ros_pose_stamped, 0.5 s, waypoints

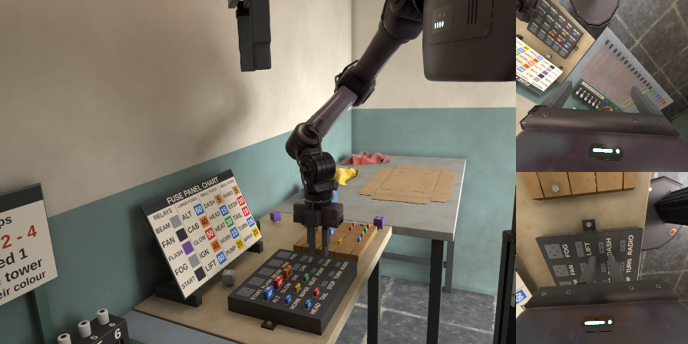R 312 -231 73, 0 -1 -100, -80 61 -1, 22. L 499 116 516, 0 0 -100, 0 100 0, 110. Base. Camera 578 645 498, -14 -96 -24, -99 16 -5
right_pose: {position: {x: 0.3125, y: -0.2314, z: 0.0735}, orientation: {x: -0.444, y: 0.896, z: -0.004, w: 0.000}}
right_gripper: {position: 0.0220}
left_pose: {position: {x: 0.4986, y: 0.1158, z: 0.5155}, orientation: {x: 0.000, y: -1.000, z: 0.000, w: 0.001}}
left_gripper: {position: 0.1100}
base: {forward: 0.0000, left: 0.0000, turn_left: 0.000}

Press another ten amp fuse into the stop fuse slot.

right_pose: {position: {x: 0.1862, y: -0.3943, z: 0.0715}, orientation: {x: -0.443, y: 0.896, z: -0.003, w: 0.000}}
left_pose: {position: {x: 0.4986, y: 0.1148, z: 0.5156}, orientation: {x: 0.000, y: -1.000, z: -0.001, w: 0.002}}
base: {forward: 0.0000, left: 0.0001, turn_left: 0.000}
